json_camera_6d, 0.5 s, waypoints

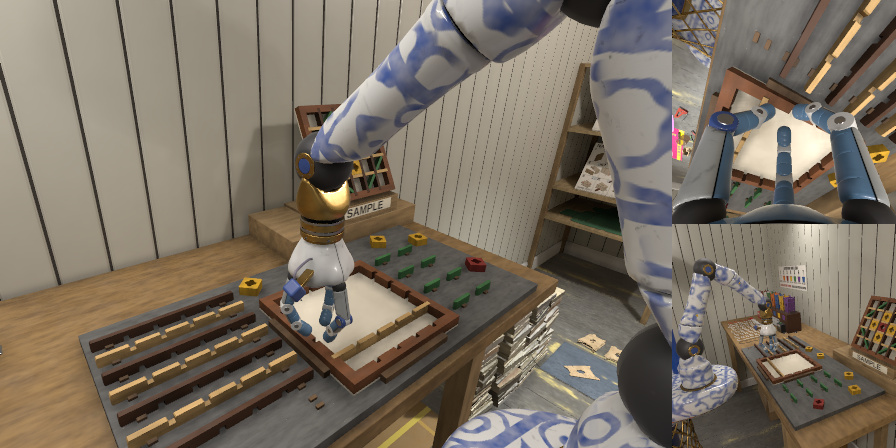R -24 153 579, -4 92 39, -65 -32 69, 24, tips 0 -20 147, 17 10 147, -17 10 147. Base. Camera 452, 4 -92 -39
{"arm": {"position": [-0.024, 0.153, 0.579], "rotation": [-0.759, 0.229, -0.610, -0.650, -0.317, 0.690], "gripper": 0.024, "thumb": [0.000, -0.020, 0.147], "index": [0.017, 0.010, 0.147], "middle": [-0.017, 0.010, 0.147]}, "base": [0.000, 0.000, 0.000]}

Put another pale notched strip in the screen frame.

{"arm": {"position": [-0.144, 0.186, 0.516], "rotation": [-0.758, 0.224, -0.613, -0.651, -0.319, 0.689], "gripper": 0.024, "thumb": [0.000, -0.020, 0.147], "index": [0.016, 0.010, 0.146], "middle": [-0.017, 0.010, 0.146]}, "base": [0.000, 0.000, 0.000]}
